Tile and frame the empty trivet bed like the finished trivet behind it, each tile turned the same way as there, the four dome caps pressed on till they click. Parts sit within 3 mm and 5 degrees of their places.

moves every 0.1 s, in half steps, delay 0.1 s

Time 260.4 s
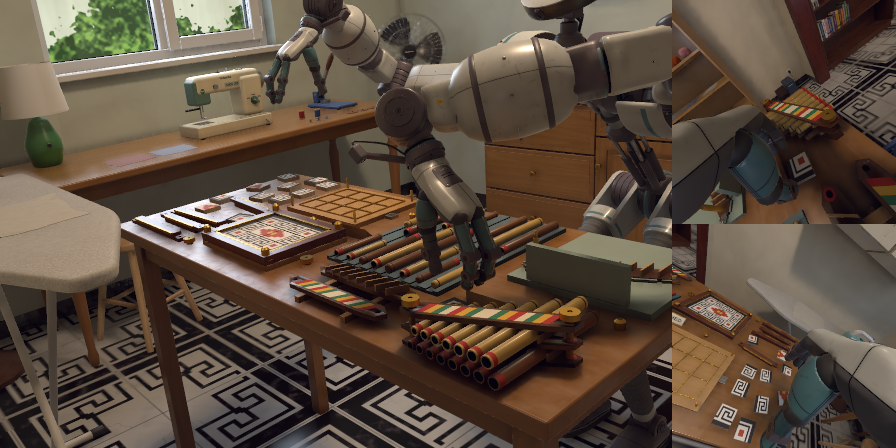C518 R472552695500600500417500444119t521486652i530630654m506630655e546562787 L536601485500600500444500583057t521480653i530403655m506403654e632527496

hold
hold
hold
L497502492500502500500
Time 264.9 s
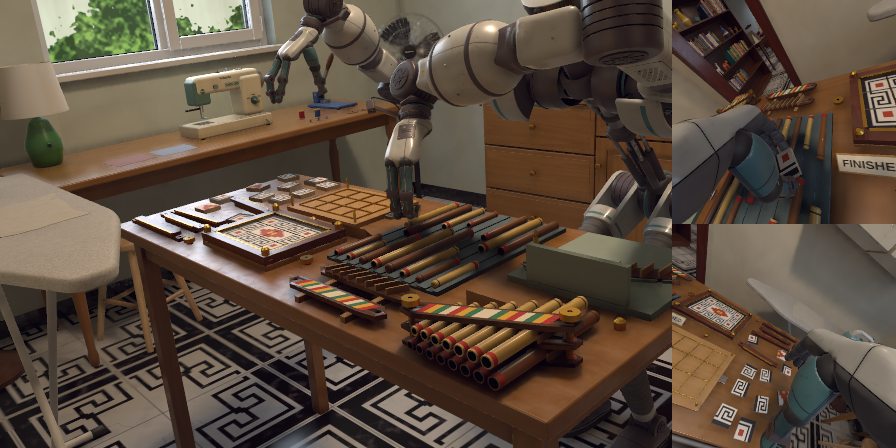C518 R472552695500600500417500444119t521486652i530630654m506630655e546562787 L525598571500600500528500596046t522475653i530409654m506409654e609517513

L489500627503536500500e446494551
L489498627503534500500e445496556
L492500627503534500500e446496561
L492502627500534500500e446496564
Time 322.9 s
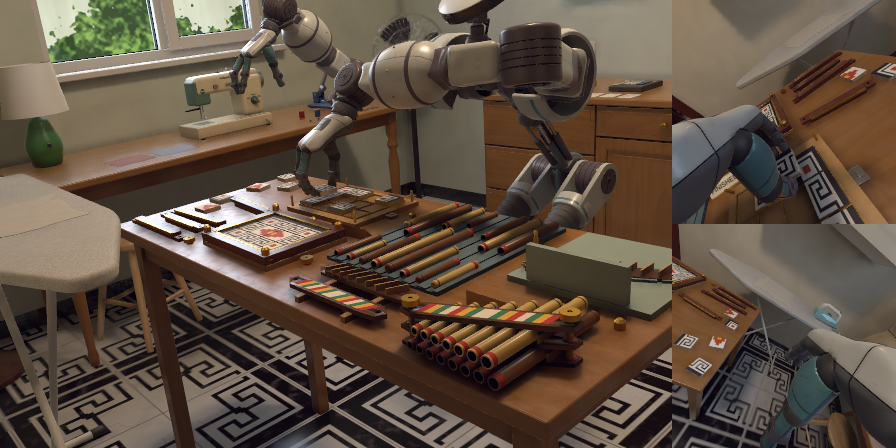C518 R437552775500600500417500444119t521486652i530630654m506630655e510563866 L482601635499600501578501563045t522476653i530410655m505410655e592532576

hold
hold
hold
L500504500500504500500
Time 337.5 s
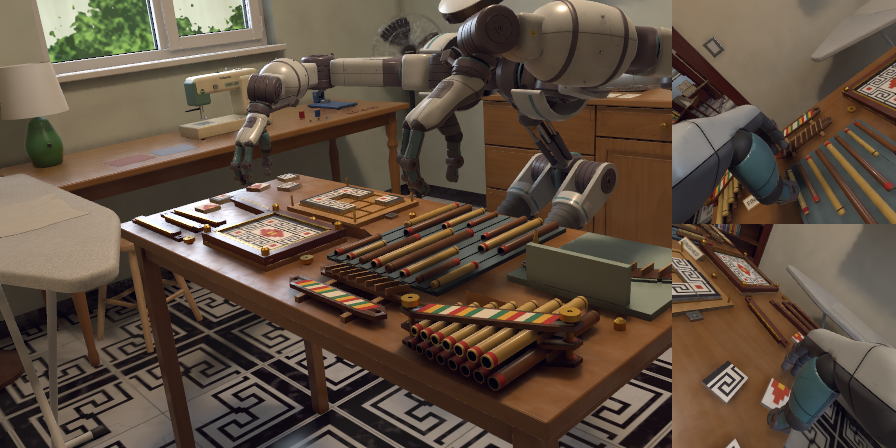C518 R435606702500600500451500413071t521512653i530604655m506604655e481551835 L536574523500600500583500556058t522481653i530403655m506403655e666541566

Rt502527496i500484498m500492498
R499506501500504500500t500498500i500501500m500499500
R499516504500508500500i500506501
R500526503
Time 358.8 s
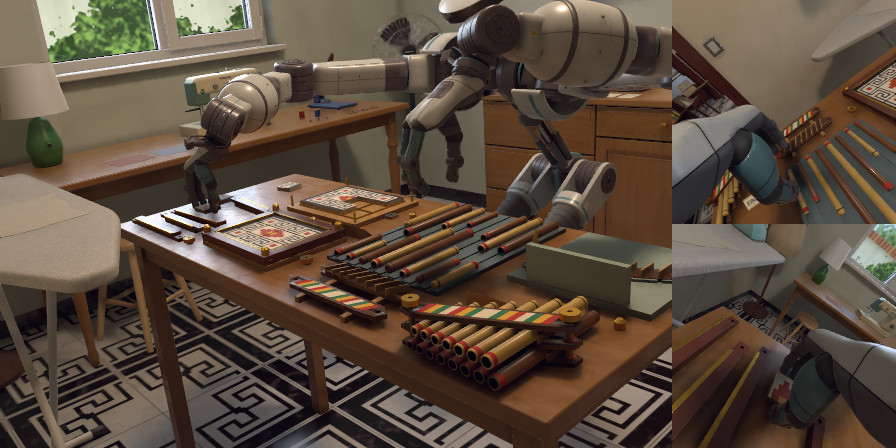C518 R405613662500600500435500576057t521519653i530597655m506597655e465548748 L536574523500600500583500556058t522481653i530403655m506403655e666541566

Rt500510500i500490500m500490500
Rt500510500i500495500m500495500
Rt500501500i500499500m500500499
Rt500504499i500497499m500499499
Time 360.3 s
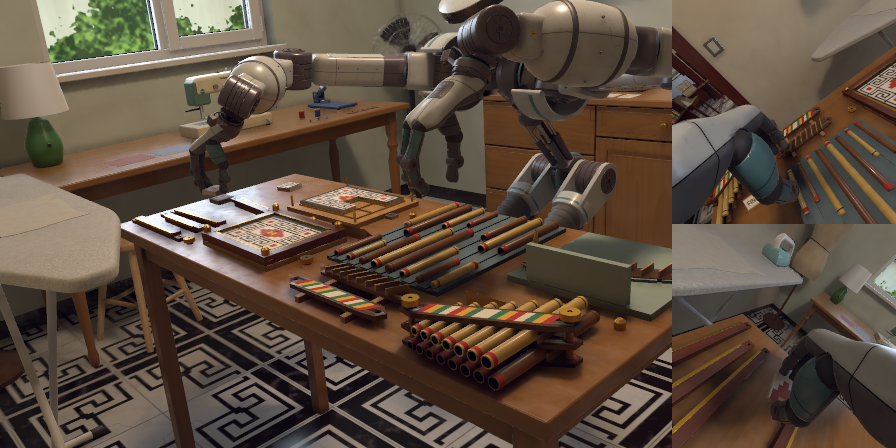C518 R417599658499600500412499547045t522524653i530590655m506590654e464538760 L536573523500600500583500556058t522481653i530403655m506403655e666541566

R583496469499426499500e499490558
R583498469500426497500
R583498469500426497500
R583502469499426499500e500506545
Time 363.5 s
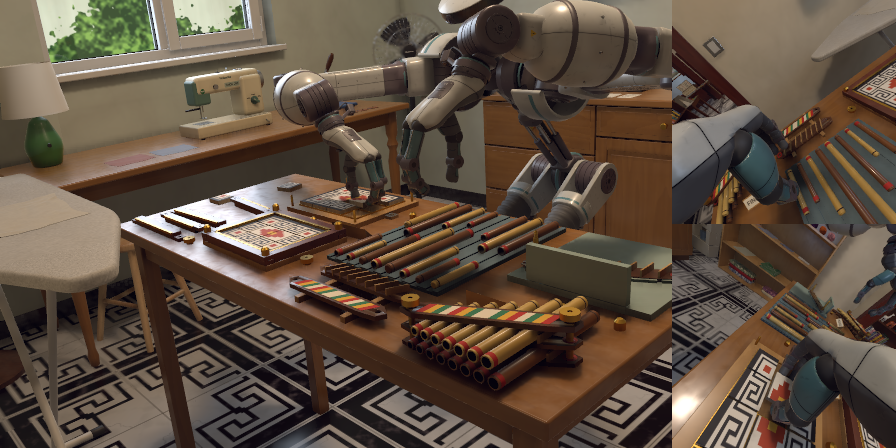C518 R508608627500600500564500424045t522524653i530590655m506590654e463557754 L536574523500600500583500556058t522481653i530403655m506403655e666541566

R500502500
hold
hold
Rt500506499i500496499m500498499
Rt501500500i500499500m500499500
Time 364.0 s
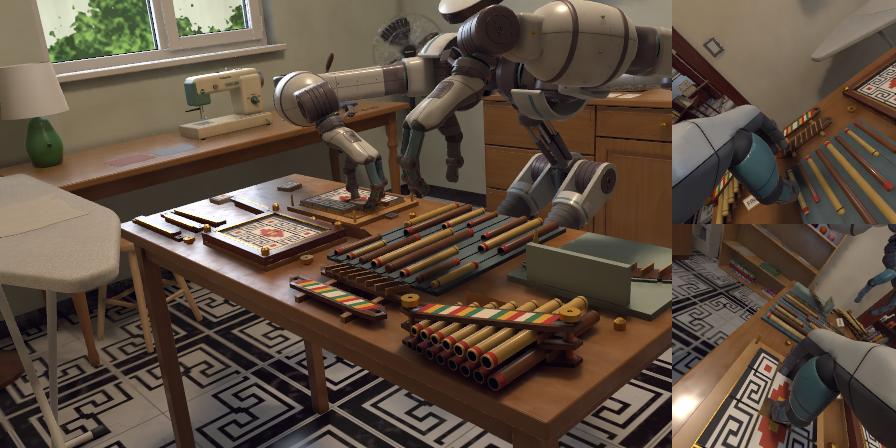C518 R508608627500600500564500424045t522524653i530590655m506590654e463557754 L536574523500600500583500556058t522481653i530403655m506403655e666541566

Rt500499500i500501500m500501500
R501500499
Rt500499500i500501500m500502500
Ri500502500
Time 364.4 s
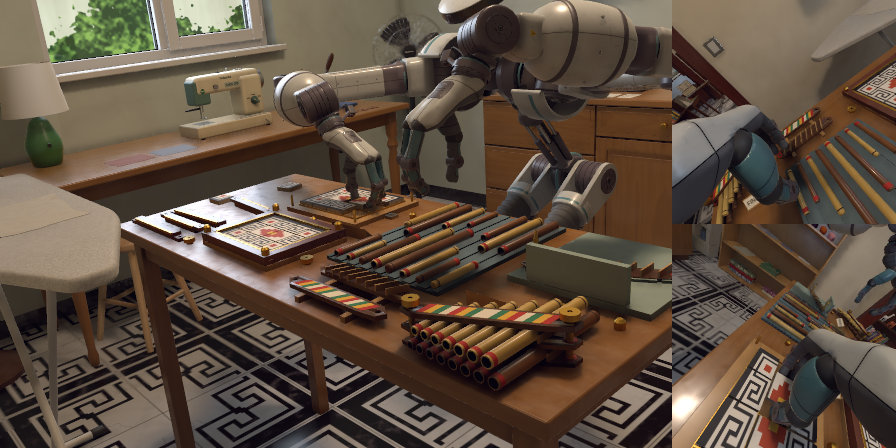C518 R508608627500600500565500424049t522522653i530591655m506591654e463557754 L536574523500600500583500556058t522481653i530403655m506403655e666541566

R500500500501500501500t500497500i500504500m500504500
R500498500506500505500
R503494497510500509500t500498500i500503500e504466474
R503492497515500513500t499500500
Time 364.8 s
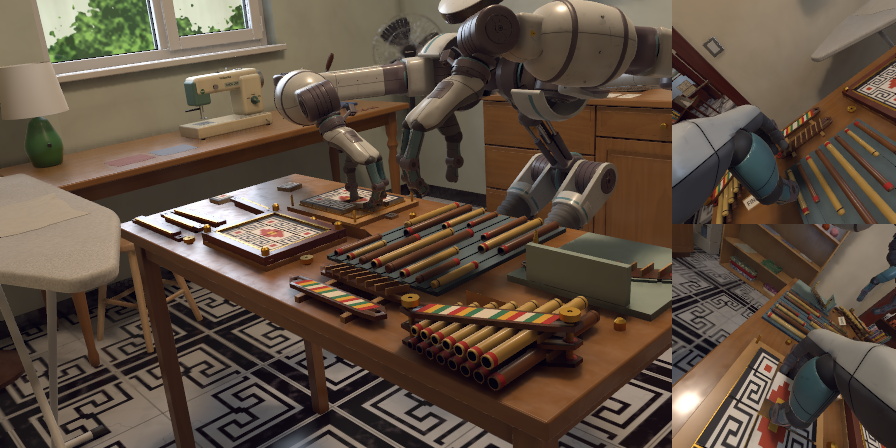C518 R508608627498600503565504424055t522520653i530595655m506595654e464556753 L536574523500600500583500556058t522481653i530403655m506403655e666541566

R500490500516500512500t500501500
R493496507512500508500
R487498515
R484500521
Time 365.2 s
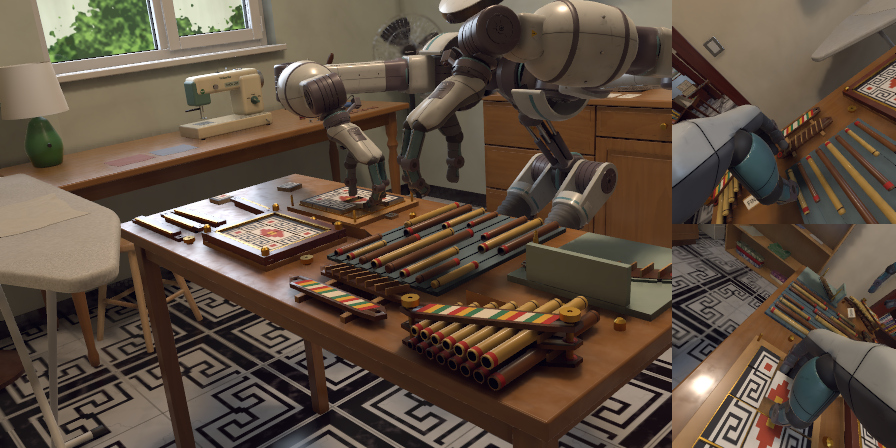C518 R507607628490599512564516425055t521520653i530596655m506596654e465549748 L536574523500600500583500556058t522481653i530403655m506403655e666541566

R484500521
R488500516
R494500510
hold
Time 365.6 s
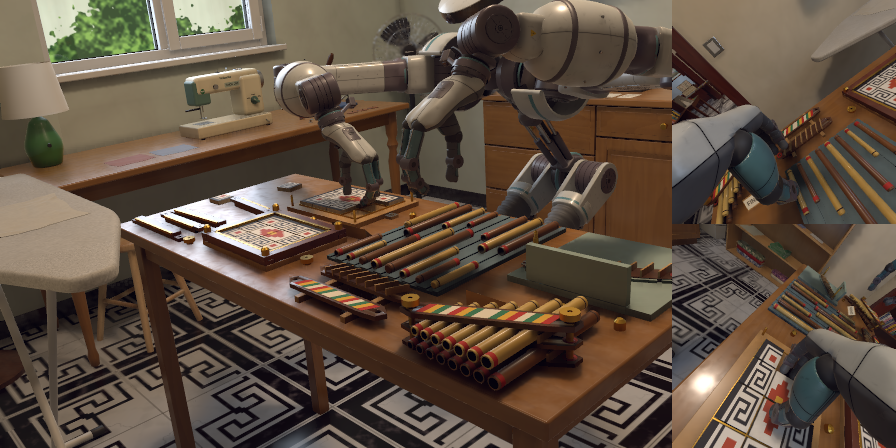C518 R504607632490599512564515425055t521520653i530596655m506596654e464550752 L536574523500600500583500556058t522481653i530403655m506403655e666541566

hold
R501500496
R506500490e502490489
R508500491e502488489
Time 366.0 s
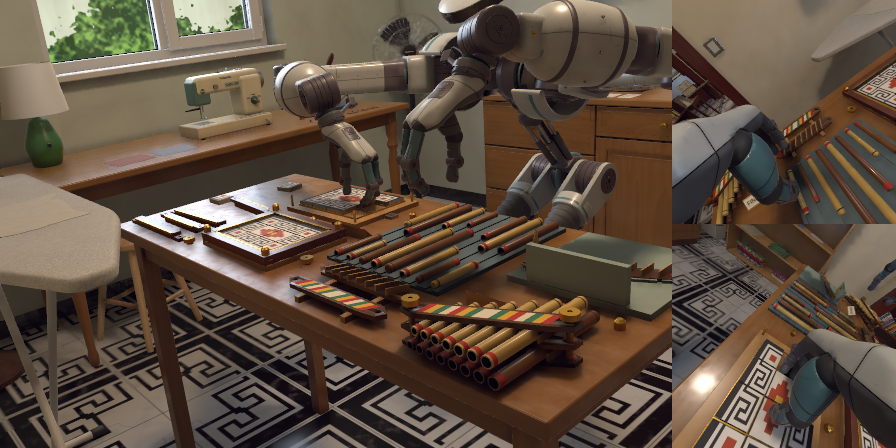C518 R504607631490599512564515425055t521520653i530596655m506596654e464550752 L536574523500600500583500556058t522481653i530403655m506403655e666541566

Re501496493
hold
hold
R497488500t500499500m500501500
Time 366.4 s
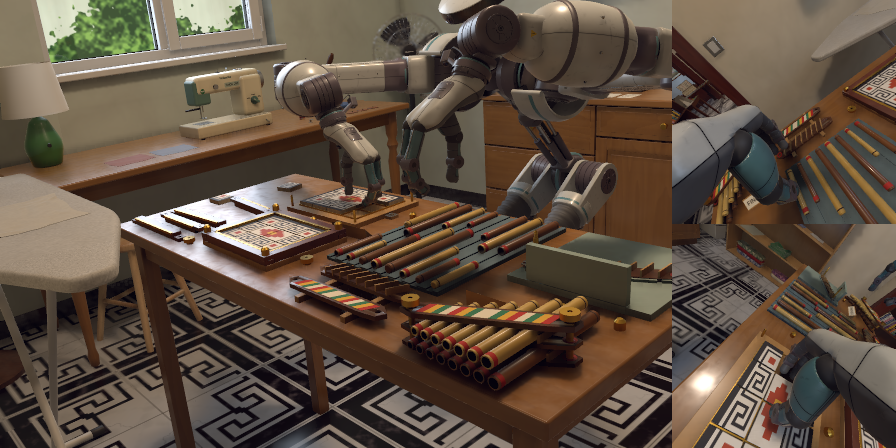C518 R505607631490599512564516425055t521520653i530596655m506596654e464549751 L536574523500600500583500556058t522481653i530403655m506403655e666541566

R495476503500504500500i500501500
R473466516499514499500
R447464530499524499500
R419472546496536499500e495484578
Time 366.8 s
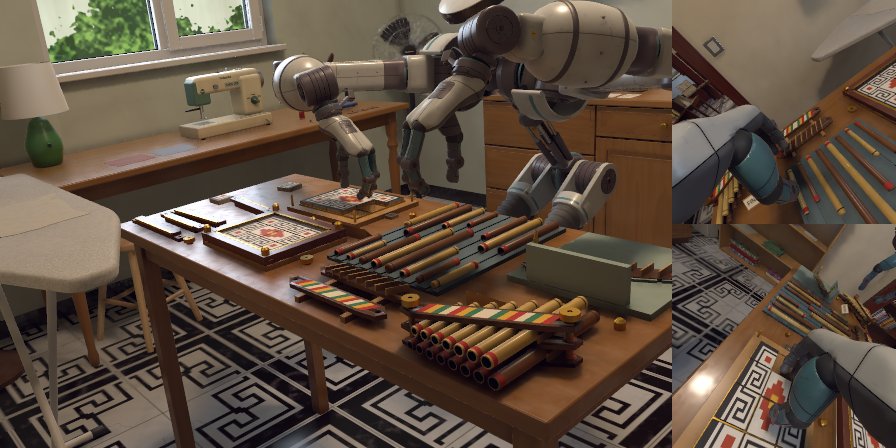C518 R501601633492599512559515420057t521520653i530597655m506597655e464547753 L536574523500600500583500556058t522481653i530403655m506403655e666541566

R404484554496546499500e497482594
R397492559494550498500e500490596
R397498559494548498500e503500591
R397502559496548499500e507498583
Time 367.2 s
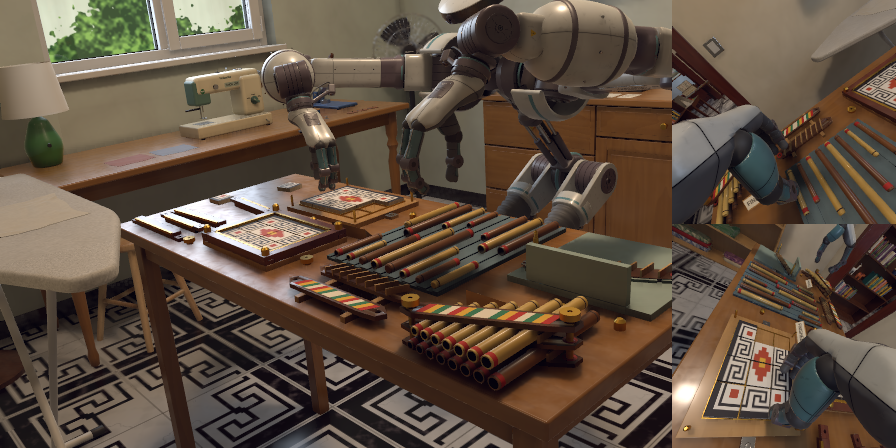C518 R481598643497599511530511405057t521520653i530597655m506597655e463544771 L536574523500600500583500556058t522481653i530403655m506403655e666541566

R396500557494548500500e509498577
R396496557495548503500e512494574
R399502560496550502500e511502566
R399498557496550502500e512498559
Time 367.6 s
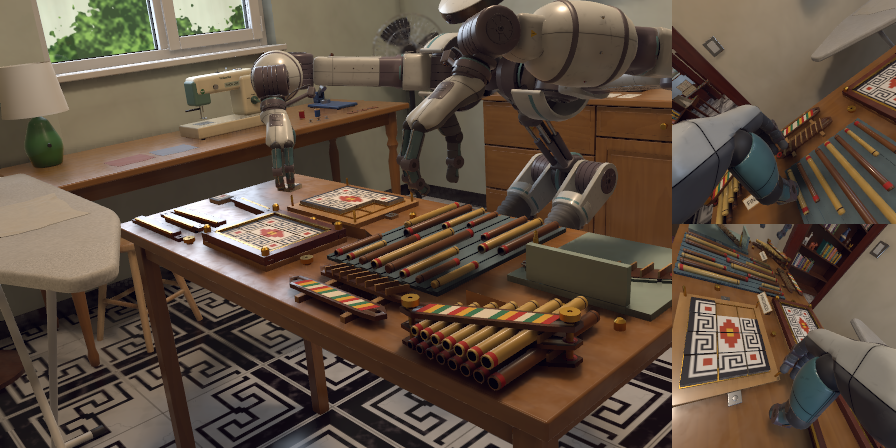C518 R458598655501600508494508400057t521520653i530597655m506597655e464544789 L536574523500600500583500556058t522481653i530403655m506403655e666541566

R397502559496548502500e513500557
R397498559495548503500e513496546
R397500559496548504500e513498543
R399504557496548504500e511502536
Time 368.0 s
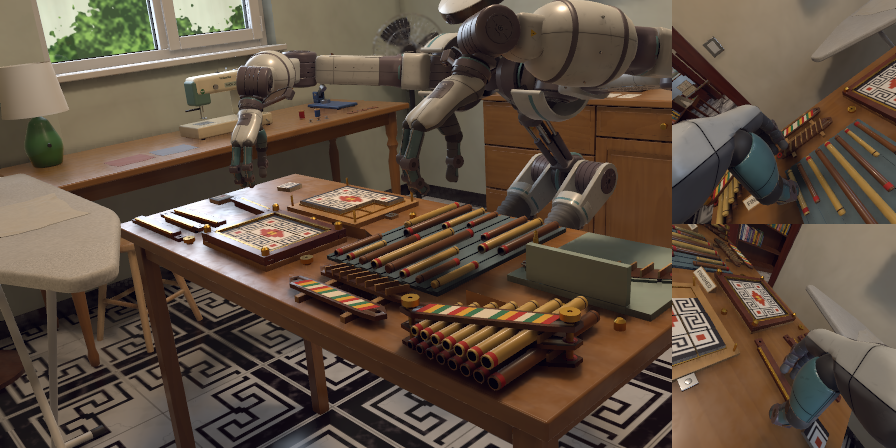C518 R436598667503600504459504409057t521520653i530597655m506597655e467544801 L536574523500600500583500556058t522481653i530403655m506403655e666541566

R400510556496548504500e509504529
R415520548496542504500e505506518
R431528538499534504500
R459532522499520504500
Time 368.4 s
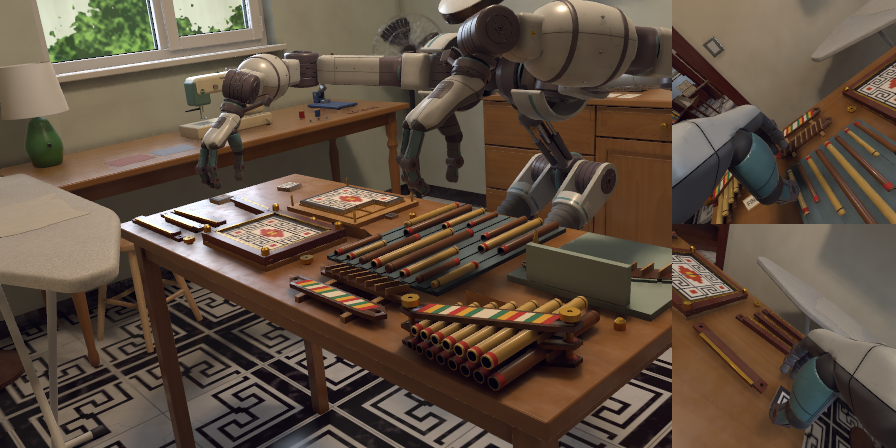C518 R417601678502600500432501427057t521520653i530597655m506597655e468545807 L536574523500600500583500556058t522481653i530403655m506403655e666541566

R482528508500508503500
R496518502
hold
hold
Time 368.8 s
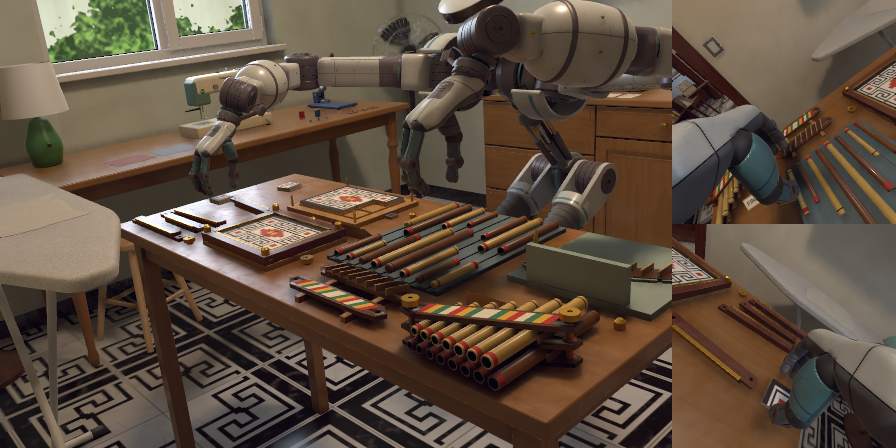C518 R412606680500600500427500431057t521520653i530597655m506597655e469547808 L536574523500600500583500556058t522481653i530403655m506403655e666541566

hold
R500508500500506500500
R500518503500510500500
R500526503500508500500
R499528501
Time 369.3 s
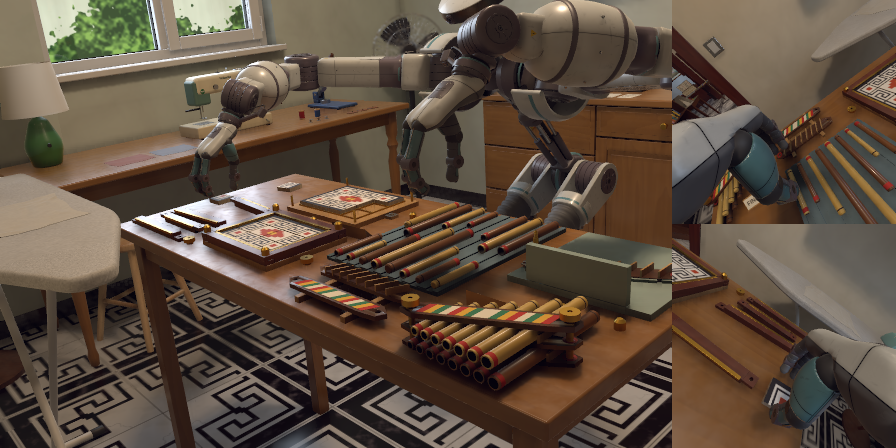C518 R413608680500600500425500434057t521520653i530597655m506597655e468548808 L536574523500600500583500556058t522481653i530403655m506403655e666541566

R500524500
R500518500
Re500498500
hold
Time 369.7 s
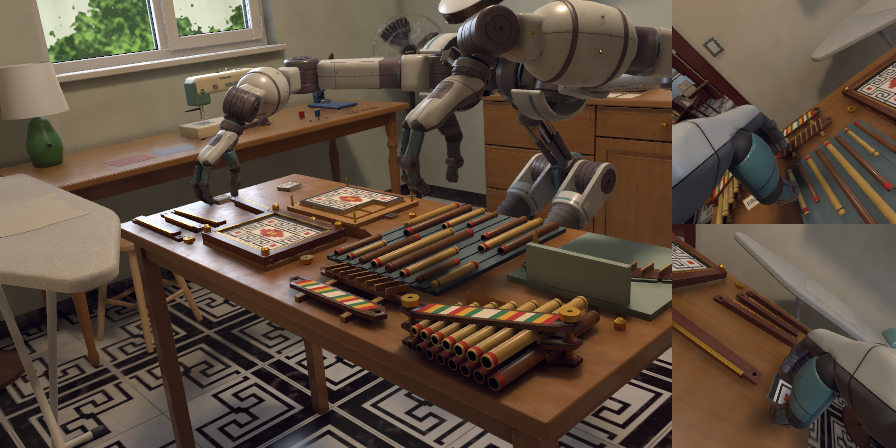C518 R412613680500600500424500435057t521520653i530597655m506597655e468550808 L536574523500600500583500556058t522481653i530403655m506403655e666541566

hold
Rt500502500i500498500m500498500
Rt500505500i500494500m500495500
Rt500509500i500491500m500491500
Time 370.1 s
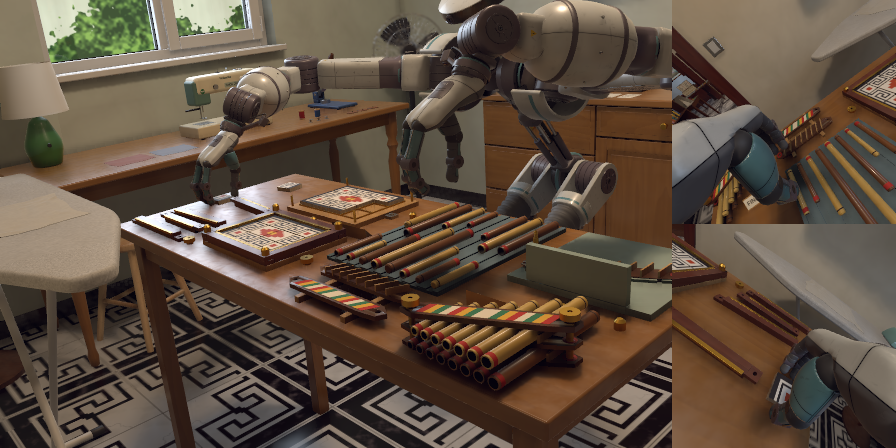C518 R412613680500600500424500435055t521520653i530596655m506596654e468549807 L536574523500600500583500556058t522481653i530403655m506403655e666541566

Rt500510500i500494500m500494500
Rt500499500i500499500m500499500
Rt500503499i500497499
Rt500507499i500494499m500498499
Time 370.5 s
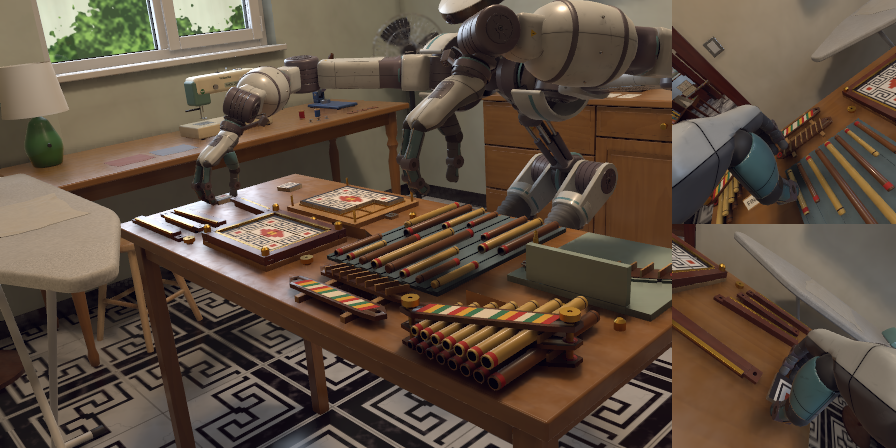C518 R412613680500600500424500435048t521523654i530591655m506591655e468549807 L536574523500600500583500556058t522481653i530403655m506403655e666541566

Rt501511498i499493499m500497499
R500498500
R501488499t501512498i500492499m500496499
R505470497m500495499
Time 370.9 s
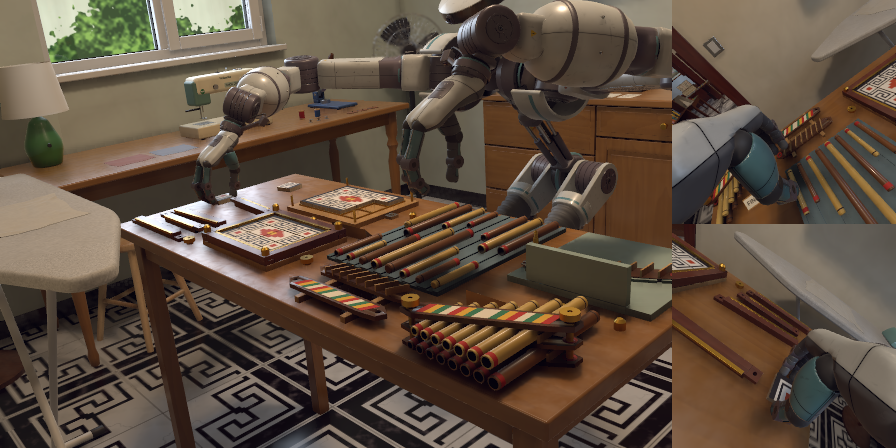C518 R412612680500600500424500435046t521525653i530590655m506591654e468549807 L536574523500600500583500556058t522481653i530403655m506403655e666541566

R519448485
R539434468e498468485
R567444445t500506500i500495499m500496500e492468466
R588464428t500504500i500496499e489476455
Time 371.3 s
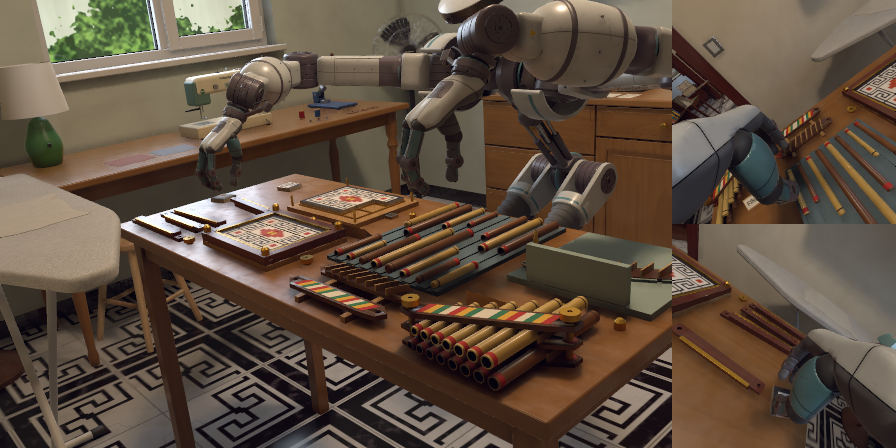C518 R421600674500600499424500435028t522536651i530582654m506586654e468544804 L536573523500600500583500556058t522481653i530403655m506403655e666541566

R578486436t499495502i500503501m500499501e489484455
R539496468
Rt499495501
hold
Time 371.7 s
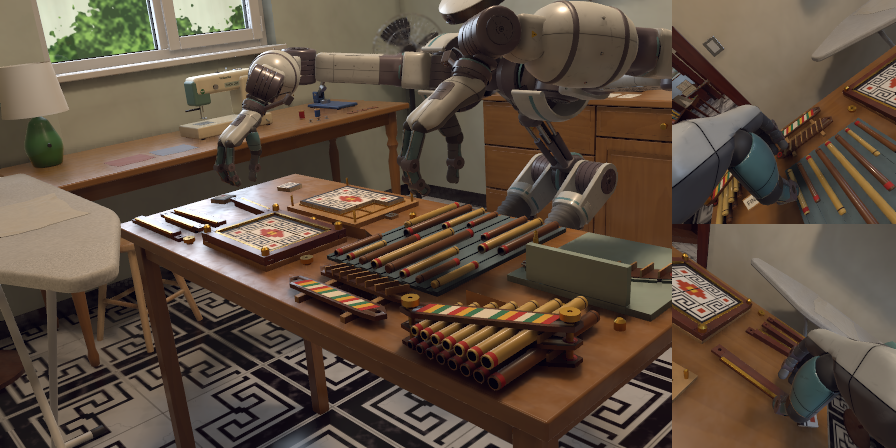C518 R432598666500600500424500435032t521532653i530584655m506585654e466542798 L536574523500600500583500556058t522481653i530403655m506403655e666541566

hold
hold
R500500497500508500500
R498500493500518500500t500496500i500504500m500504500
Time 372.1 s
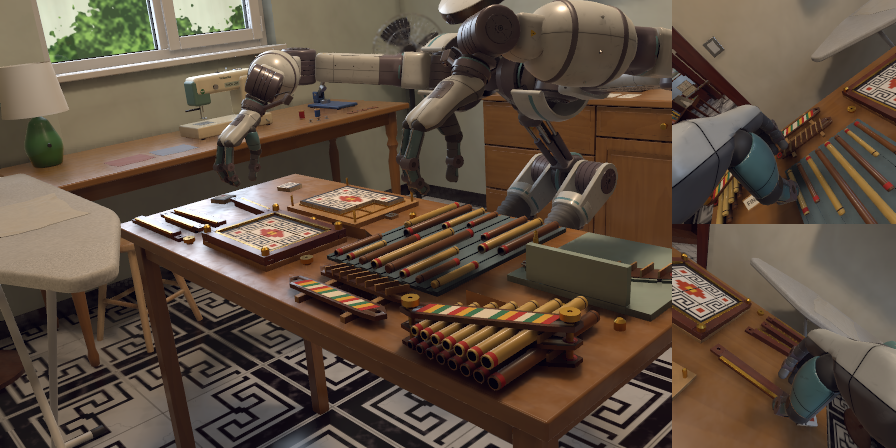C518 R431598666500600500423500436033t521532653i530585655m506585655e467542799 L536574523500600500583500556058t522481653i530403655m506403655e666541566

R496500489500532500500t500492500i500507500m500507500
R495500485500548500500t500490500i500510500m500510500
R494500479500560500500t500491500i500509500m500508500e489484434
R494500476501568501500i500505500m500505500e489478416
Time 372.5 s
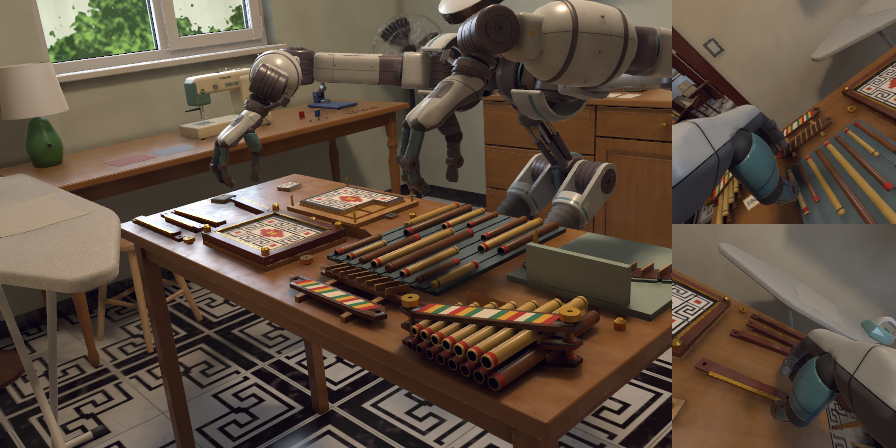C518 R430598664501600499409500459049t521523653i530593655m506593655e465541793 L536574523500600500583500556058t522481653i530403655m506403655e666541566

R494500476501572501500e491478407
R494502476501574501500e493490403
R494504476501574501500e497492398
R494506476503574500500e501496394
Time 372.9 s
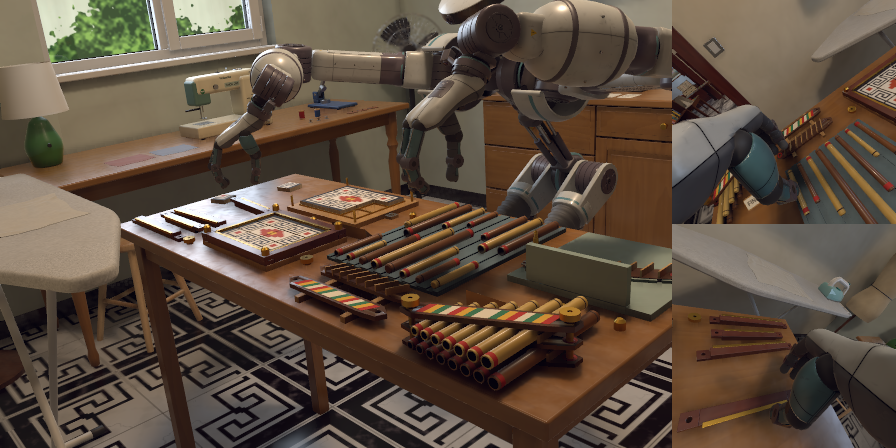C518 R429599659501600499401501511056t521520653i530596655m506596655e464538775 L536574523500600500583500556058t522481653i530403655m506403655e666541566

R494500473501572501500e505496395
R496508475503570500500e512482396
R496510478503566500500e520462402
R495504482501556501500e522456415
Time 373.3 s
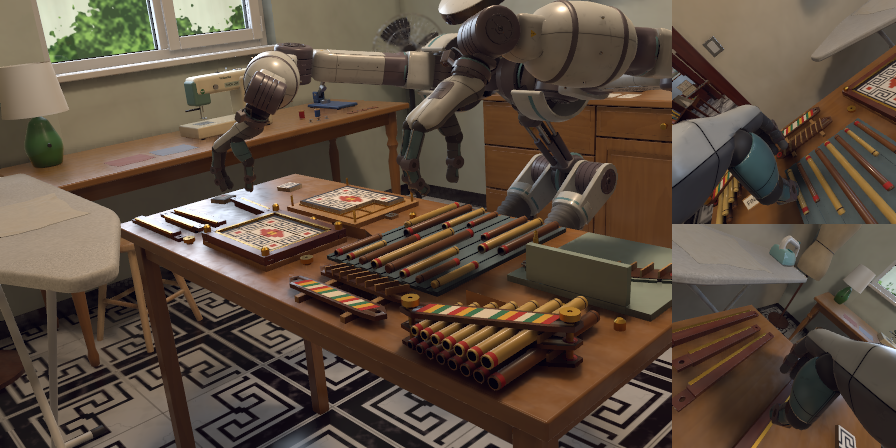C518 R428600654501600499419501559056t521520653i530596655m506596655e465536754 L536574523500600500583500556058t522481653i530403655m506403655e666541566

R496506489501540501500e517472438
R498508493501524501500e512486460
R498504496500512500500e506494481
hold
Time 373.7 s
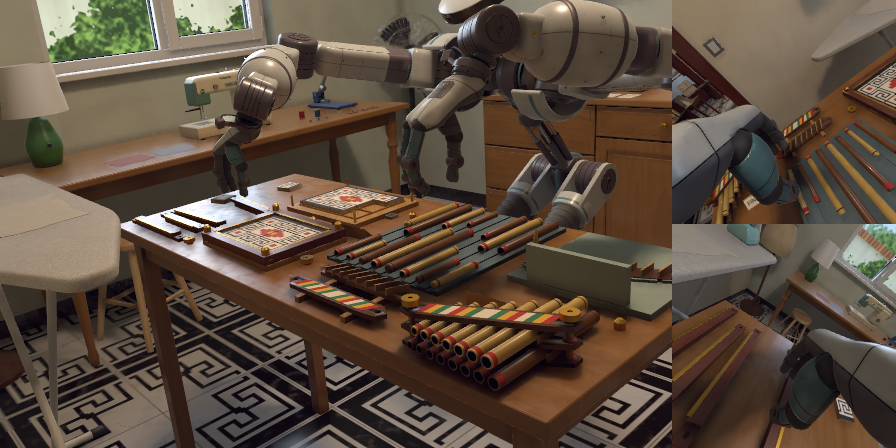C518 R427601651500600500438500578056t521519653i530596655m506596655e469530741 L536573523500600500583500556058t522481653i530403655m506403655e666541566

hold
R500500500
R499500501500498500500
R494500500500492500500
R487500502500484500500
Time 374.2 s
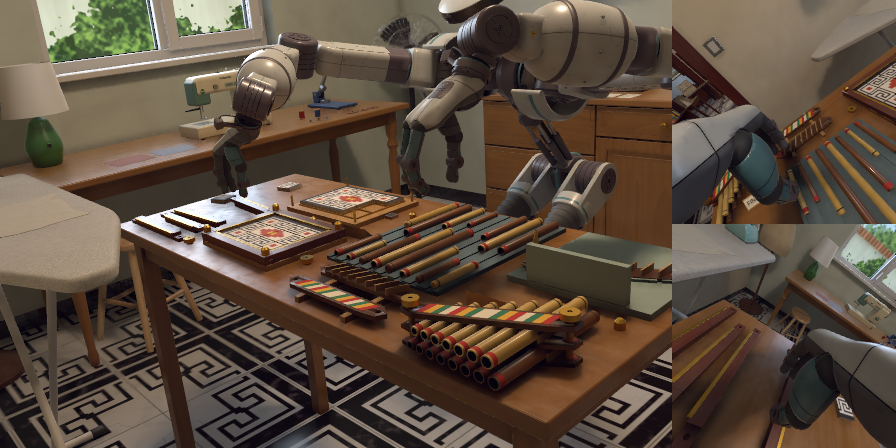C518 R427602651500600500437500578056t521519653i530596655m506596655e469530740 L536574523500600500583500556058t522481653i530403655m506403655e666541566

R479498506500468500500
R469498508500452500500e493488547
R461498511500440500500e491490564
R455500511499432501500e490492574
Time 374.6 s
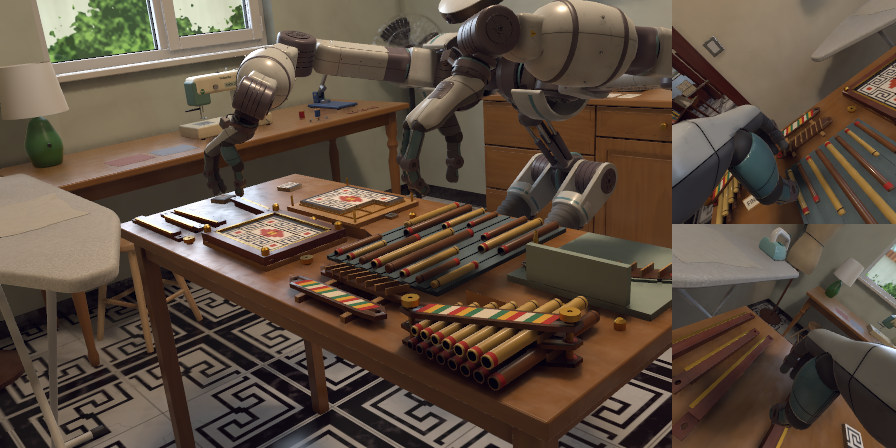C518 R421601653501600500415500553056t521519653i530596655m506596655e468528749 L536574523500600500583500556058t522481653i530403655m506403655e666541566

R454502513499428501500e489502581
R453498511499426501500e493504587
R453502514499426499500e492514581
R453498511497426500500e495516581
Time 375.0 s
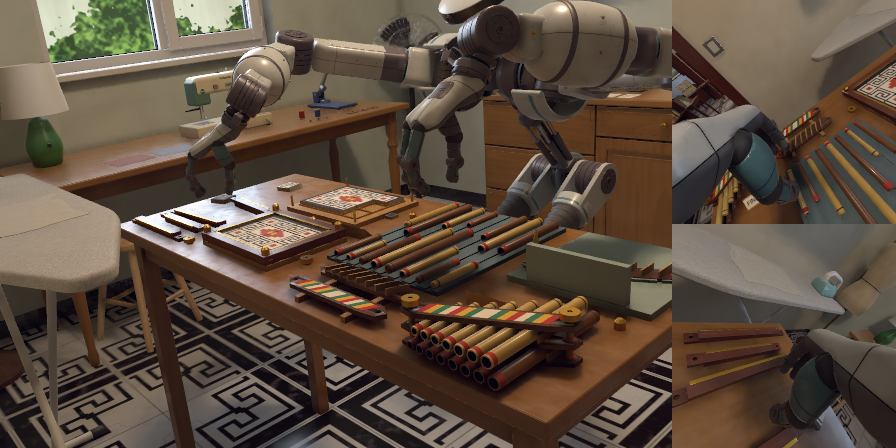C518 R412602655500600501400500509056t521519653i530596655m506596655e466528761 L536574523500600500583500556058t522481653i530403655m506403655e666541566

R453500511497428500500e496524571
R454500513497428500500e497528561
R457502513497434500500e496530547
R461500511497444500500e498526536
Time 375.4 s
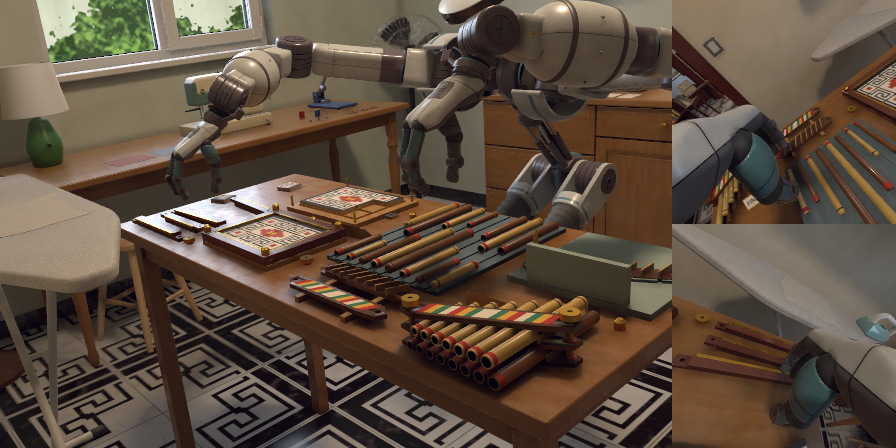C518 R402601657500600501409501458056t521519653i530596655m506596655e465533775 L536574523500600500583500556058t522481653i530403655m506403655e666541566

R473502506497460500500e498520520
R483500504497476500500
R493500502497488500500
hold
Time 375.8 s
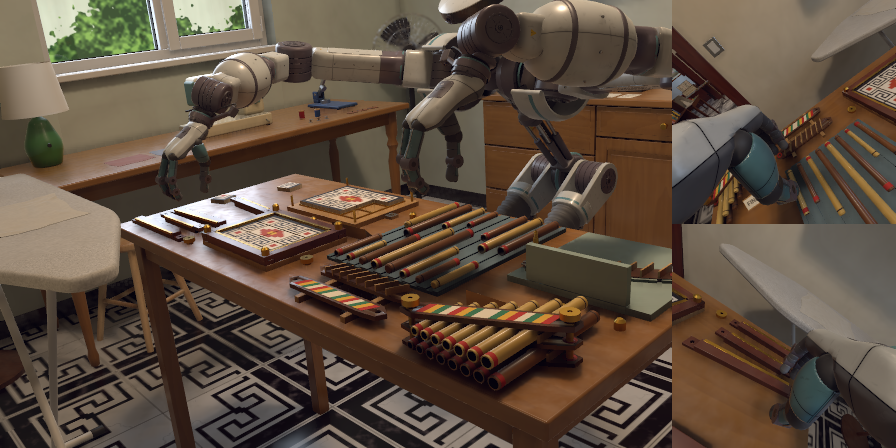C518 R397601658500600500423500436056t521519653i530596655m506596655e464536780 L536574523500600500583500556058t522481653i530403655m506403655e666541566

R500500500500500500500
hold
hold
R505500507500498500500
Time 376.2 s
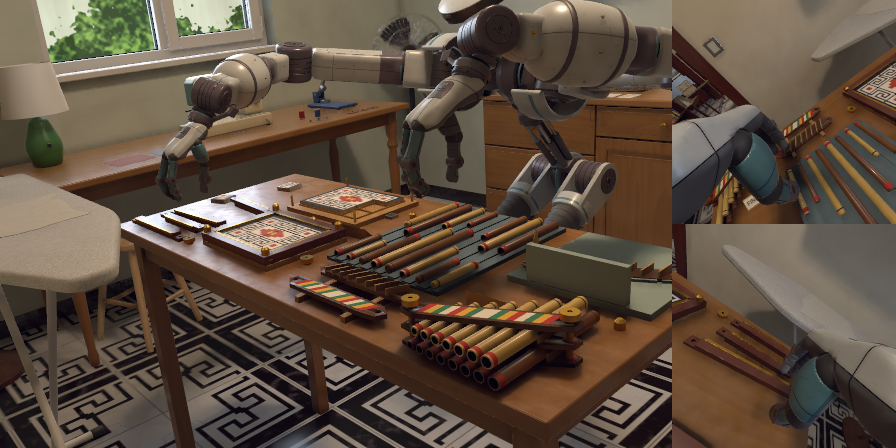C518 R397601658500600500424500435056t521519653i530596655m506596655e464537780 L536574523500600500583500556058t522481653i530403655m506403655e666541566

R513500519500494500500
R525500535500486500500
R537500549500480500500
R546502565500474500500e515508586
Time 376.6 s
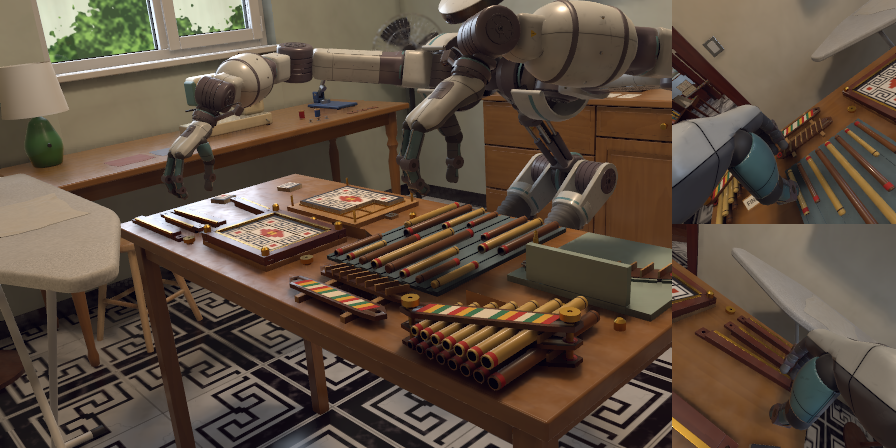C518 R402602665499600500430500429056t521519653i530596655m506596655e465538789 L536574523500600500583500556058t522481653i530403655m506403655e666541566

R555506573500470497500e520512592
R551512569500472497500e521516585
R542514556500478497500e520514568
R528520535501486499500
